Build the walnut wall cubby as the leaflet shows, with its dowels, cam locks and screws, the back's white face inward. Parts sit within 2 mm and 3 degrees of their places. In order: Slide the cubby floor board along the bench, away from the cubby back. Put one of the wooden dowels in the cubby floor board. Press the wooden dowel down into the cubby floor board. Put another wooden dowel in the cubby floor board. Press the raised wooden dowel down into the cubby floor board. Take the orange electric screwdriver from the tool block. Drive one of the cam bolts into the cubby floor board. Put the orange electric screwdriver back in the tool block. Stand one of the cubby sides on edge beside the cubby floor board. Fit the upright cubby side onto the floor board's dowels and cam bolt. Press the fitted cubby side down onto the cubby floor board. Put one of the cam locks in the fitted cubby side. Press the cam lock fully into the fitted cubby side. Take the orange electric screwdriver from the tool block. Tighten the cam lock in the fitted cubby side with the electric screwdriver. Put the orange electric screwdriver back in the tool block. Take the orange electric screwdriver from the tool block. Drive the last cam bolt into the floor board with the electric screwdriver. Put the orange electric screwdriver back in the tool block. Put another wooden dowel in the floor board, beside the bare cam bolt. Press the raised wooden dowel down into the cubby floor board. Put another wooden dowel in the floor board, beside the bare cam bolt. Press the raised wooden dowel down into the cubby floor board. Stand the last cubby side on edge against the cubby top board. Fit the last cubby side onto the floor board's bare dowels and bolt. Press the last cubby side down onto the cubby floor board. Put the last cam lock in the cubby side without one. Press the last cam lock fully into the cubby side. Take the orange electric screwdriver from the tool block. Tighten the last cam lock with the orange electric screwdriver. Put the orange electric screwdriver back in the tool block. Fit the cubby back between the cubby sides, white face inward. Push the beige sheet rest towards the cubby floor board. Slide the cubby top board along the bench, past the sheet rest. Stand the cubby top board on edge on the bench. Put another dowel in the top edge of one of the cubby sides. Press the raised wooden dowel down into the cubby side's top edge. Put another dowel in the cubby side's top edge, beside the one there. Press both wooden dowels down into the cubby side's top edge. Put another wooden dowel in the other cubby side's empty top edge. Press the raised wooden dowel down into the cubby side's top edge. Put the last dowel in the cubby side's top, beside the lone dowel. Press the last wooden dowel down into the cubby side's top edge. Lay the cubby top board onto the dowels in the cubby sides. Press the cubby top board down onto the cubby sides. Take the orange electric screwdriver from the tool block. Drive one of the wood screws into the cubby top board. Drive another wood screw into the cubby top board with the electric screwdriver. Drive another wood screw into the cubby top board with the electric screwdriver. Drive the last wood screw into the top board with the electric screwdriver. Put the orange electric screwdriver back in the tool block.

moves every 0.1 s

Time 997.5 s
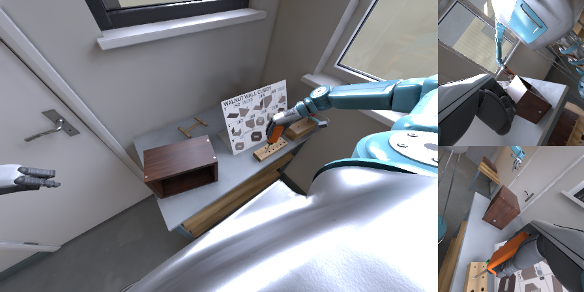C553 R561623363486599501401486501038t511512628i523565629m503564635e612540310 L387595290525593528408532476000t521456581i517452624m506457574e376552210 E466552

R501505499
hold
hold
R501502500
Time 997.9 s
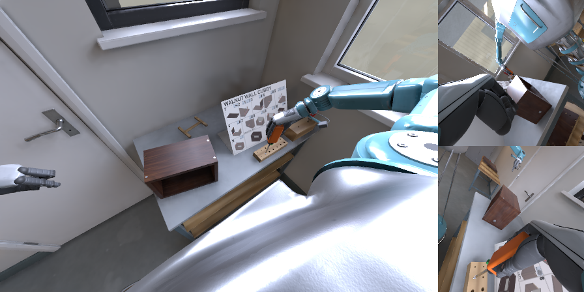C553 R561623362486599501401486501038t511512628i523565629m503564635e612540310 L387595290525593528408532476000t521456581i517452624m506457574e376552210 E466552

R501498500
R500496500
R499495500
R499491500
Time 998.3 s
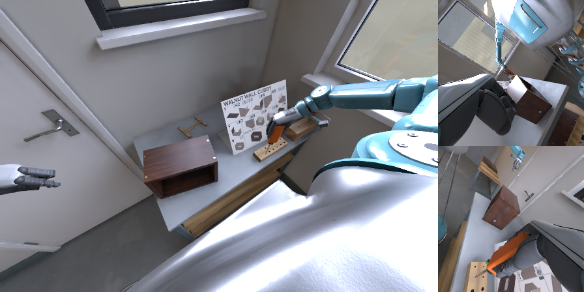C553 R561622362486599500401486501038t512512628i523565629m503564635e612540309 L387595290525593527408532476000t521456581i517452624m506457574e376552209 E466552

R500489500
R500487500
R500486500
R500485500
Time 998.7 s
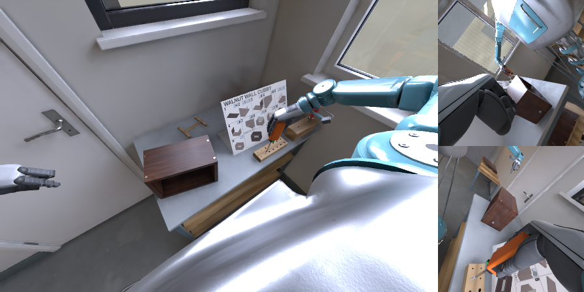C553 R561617362486599501401486501038t512512628i523565629m503564635e613539308 L387595290525593527408532476000t521456581i517452624m506457574e376552209 E466552

R500484500
R500484500
R500485500
R500490499
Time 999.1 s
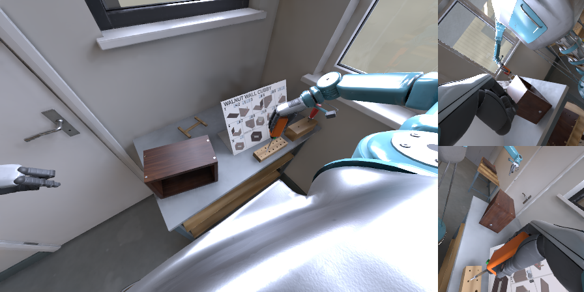C553 R561611362486599500401486501038t512512628i523565629m503564635e615537305 L387595290525593527408532476000t521456581i517452624m506457574e376552209 E466552

hold
R500499500
hold
hold
hold
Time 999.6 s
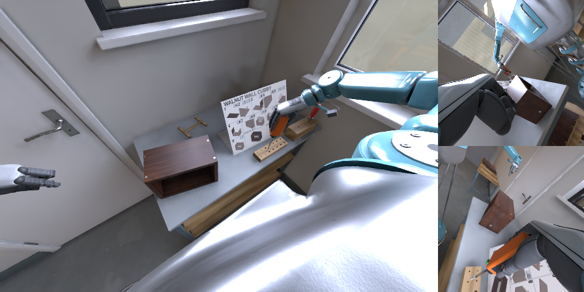C553 R561610362486599500401486501038t512512628i523565629m503564635e615537305 L387595290525593527408532476000t521456581i517452624m506457574e376552209 E466552

R492493498
R483485496
R472476494501499500500
R465470492
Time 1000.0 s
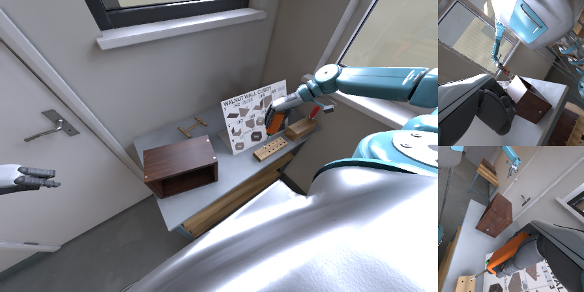C553 R552603360486599501401486500038t512512628i523565629m503564635e615536304 L387595290525593527408532476000t521456581i517452624m506457574e376552209 E466552

R460467491500498500500
R459466491
R458465490
R458465490500499501500
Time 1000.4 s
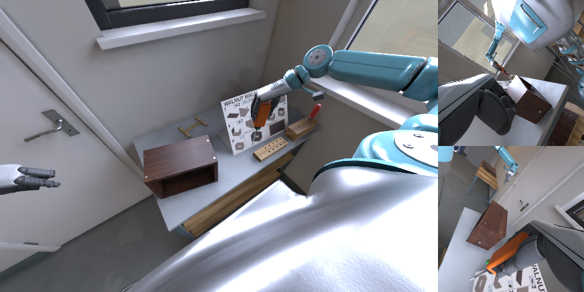C553 R535589356486599501401486499038t512512628i523565629m503564635e614536307 L387595290525593527408532476000t521456581i517452624m506457574e376552209 E466552

R458465490500498501500
R458465490500498500500
R457466491
R456468490500499500500
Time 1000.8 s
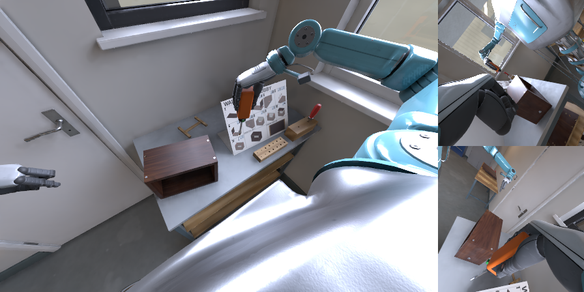C553 R519577353487599501401487497038t512512628i523565629m503564635e608537315 L387595290525593527408532476000t521456581i517452624m506457574e376552209 E466552

R454473489e475500528
R451479489500499501500e471499528
R449487489e465497529
R447494488500499500500
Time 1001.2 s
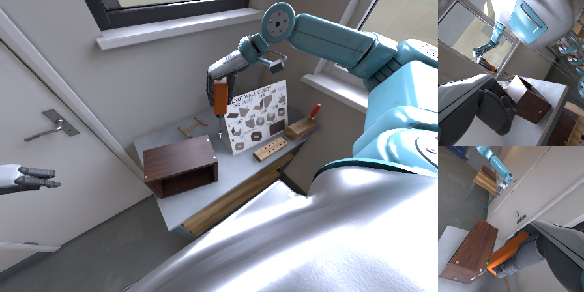C553 R499568348486599500401486495038t512512628i523565629m503564635e595537327 L387595290525593527408532476000t521456581i517452624m506457574e376552209 E466552

R446497488
R447499488
R447500489
R447500489500499501500
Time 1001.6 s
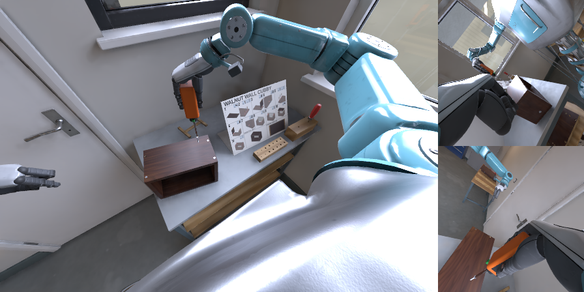C553 R474568342487599500401487494038t512512628i523565629m503564635e576537337 L387595290525593527408532476000t521456581i517452624m506457574e376552209 E466552

R446500489e452496514
R446500488e452493510
R447500488
R447500488
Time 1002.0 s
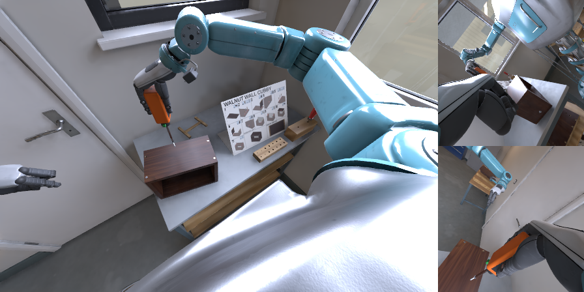C553 R451569337487599499401487494038t512512628i523565629m503564635e555536342 L387596290525593527408532476000t521456581i517452624m506457574e376552210 E466552

R447500489501500501500
R447500490
R451501490
R457503491
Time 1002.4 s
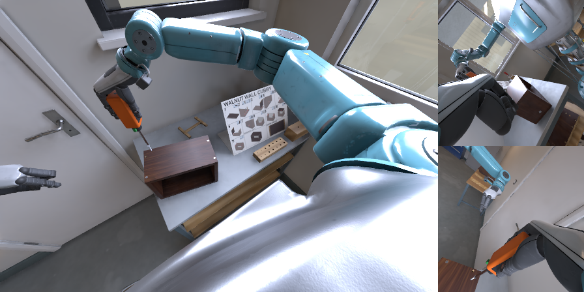C553 R430569332486599500401486493038t512512628i523565629m503564635e533536340 L387596290525593527408532476000t521456581i517452624m506457574e377552210 E466552

R471510494e472502493
R485516498e485505496
R495514501e496506499
R499509501500499500500e500505500
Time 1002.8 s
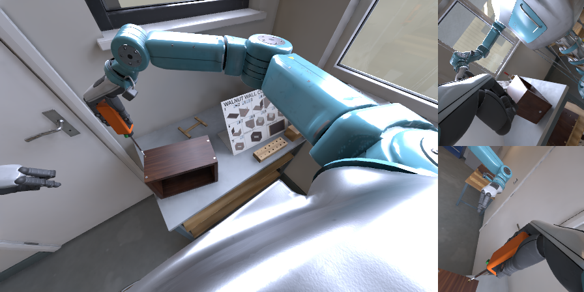C553 R423575331486599500401486493038t512512628i523565629m503564635e525537338 L387595290525593527408532476000t521456581i517452624m506457574e376552209 E466552

R501505500e500503500
Re500500500
hold
hold
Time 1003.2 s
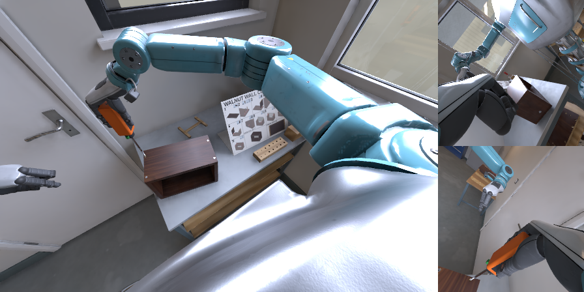C553 R423576331486599500401486492038t512512628i523565629m503564635e525538338 L387595290525593527408532476000t521456581i517452624m506457574e376552210 E466552

R500498501
hold
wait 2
R499500500
R499501501
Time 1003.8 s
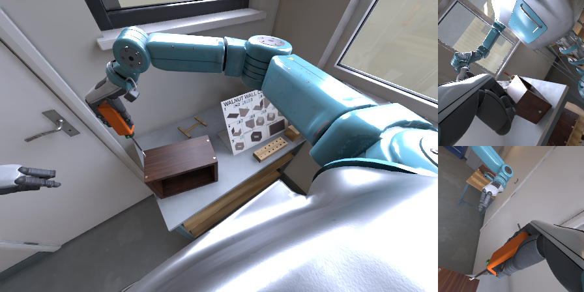C553 R423576331486599500401486492038t512512628i523565629m503564635e525538338 L387595290525593527408532476000t521456581i517452624m506457574e376552210 E466552

R499502501
R500502500
R500502500
R500503500
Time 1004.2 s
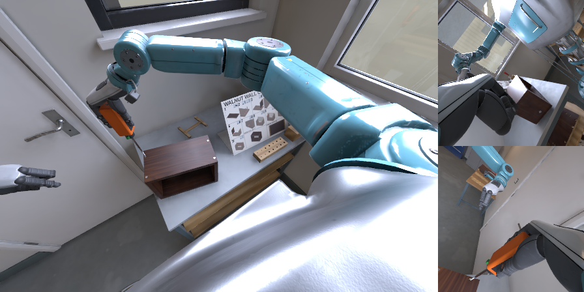C553 R423577331486599500401486492038t512512628i523565629m503564635e525538338 L387595290525593527408532476000t521456581i517452624m506457574e376552210 E466552

R500503500
R500503499
hold
hold
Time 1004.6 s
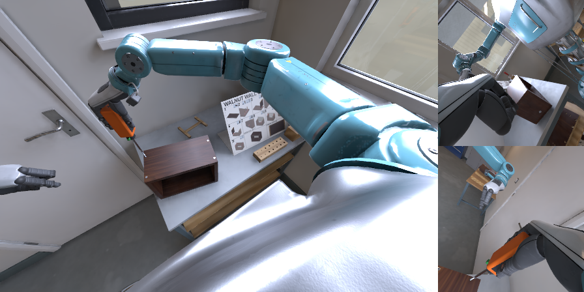C553 R423578331486599500401486492038t512512628i523565629m503564635e525539338 L387595290525593527408532476000t521456581i517452624m506457574e376552210 E466552

hold
hold
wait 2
R501502500
R501504500
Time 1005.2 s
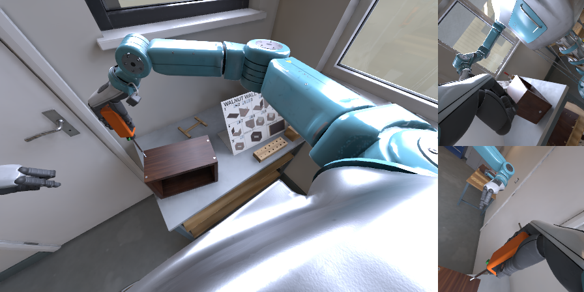C553 R423579331486599500401486492038t512512628i523565629m503564635e525539338 L387595290525593527408532476000t521456581i517452624m506457574e376552210 E466552

R501506500
R500505500
R500505500
R501504499
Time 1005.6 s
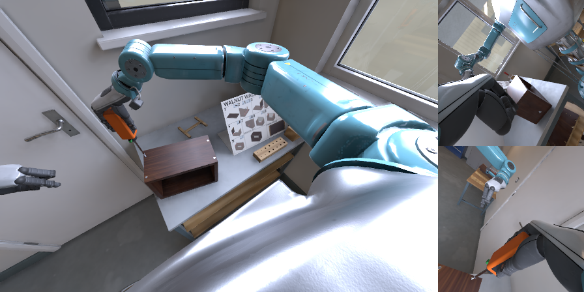C553 R423581331486599500401486492038t512512628i523565629m503564635e525541338 L387595290525593527408532476000t521456581i517452624m506457574e376552210 E466552

R501503499
hold
hold
hold
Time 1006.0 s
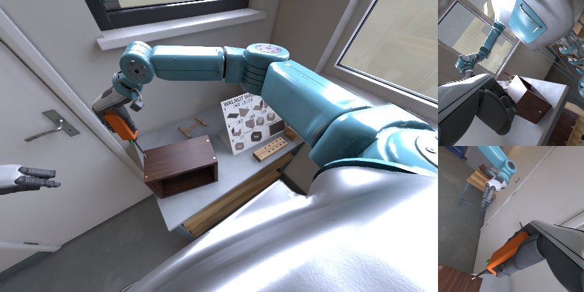C553 R423582331486599500401486492038t512512628i523565629m503564635e525541338 L387595290525593528408532476000t521456581i517452624m506457574e376552210 E466552

hold
hold
R500503500
R500505500
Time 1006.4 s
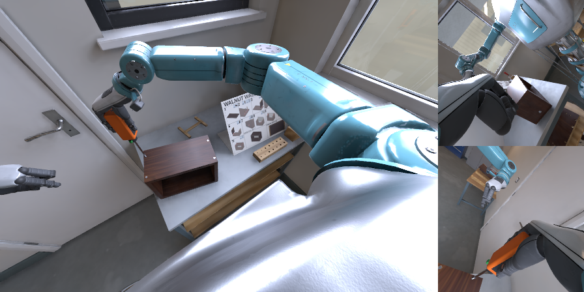C553 R423582331486599500401486492038t512512628i523565629m503564635e525541338 L387595290525593527408532476000t521456581i517452624m506457574e376552210 E466552

R500507501
R500509501
R500511501
R500513501
